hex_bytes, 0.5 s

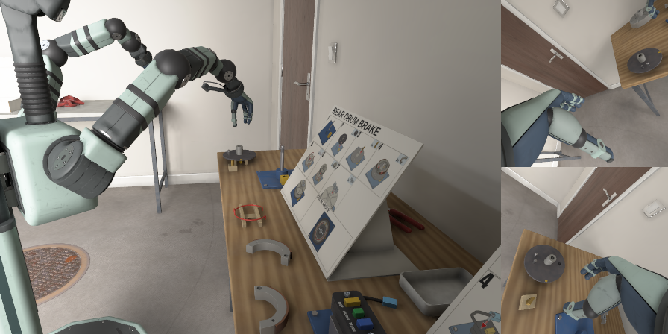R -33 248 1170, 0 100 -1, 58 1 82, 55, tips 13 6 104, 20 74 105, 5 74 105, -8 34 55. L -343 159 1340, 0 100 0, -73 0 -68, 81, tips 13 10 103, 18 -89 104, 3 -89 105, -11 -90 102. Base. Camera 421, 0 33 94, 100 0 0

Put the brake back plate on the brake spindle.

AE3B87B068098026804728008008008008008008008008008008008007F87FF802800800800000800800800800800800800800800800800800800800800
